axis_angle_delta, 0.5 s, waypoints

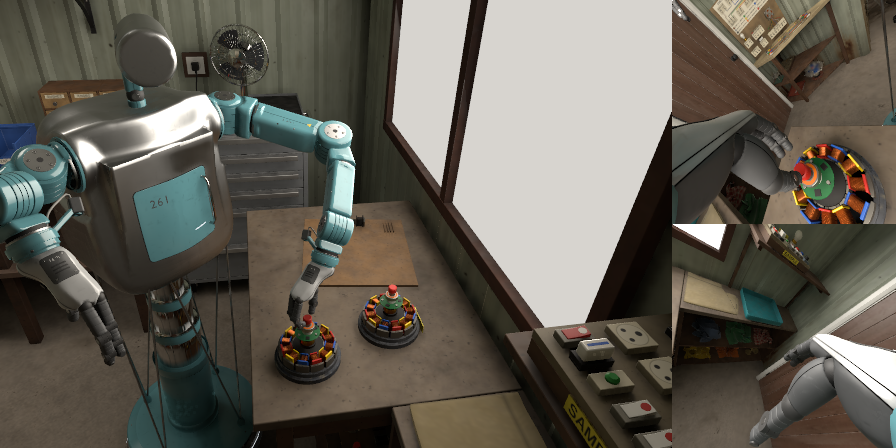R 452 -375 437, 0 0 -100, 100 0 0, 96, tips 15 -12 123, 21 106 124, 4 106 125. L 472 70 161, 0 2 -100, -9 100 2, 31, tips 14 -24 125, 23 -70 125, 6 -70 125. Base. Camera 1038 -567 960, -51 67 -54, 79 62 2

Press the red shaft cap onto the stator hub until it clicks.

right position: -0.1 0.0 0.0; rotation: -0.94 -0.25 -0.21 0.1
left position: -0.5 1.5 -1.5; rotation: -0.97 0.07 -0.24 1.1; gripper: 3.1; thumb: 0.1 0.0 0.0; index: 0.0 0.0 0.0; middle: 0.0 0.0 0.0
base: 0.0 0.0 0.0
